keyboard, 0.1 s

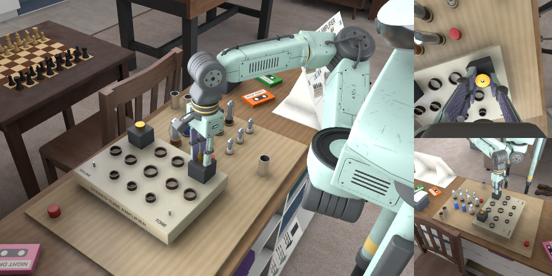R 14 649 740, 0 100 0, 59 0 -81, 25. Base. Camera 785, 2 62 78, 100 -4 0

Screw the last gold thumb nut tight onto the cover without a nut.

> x10
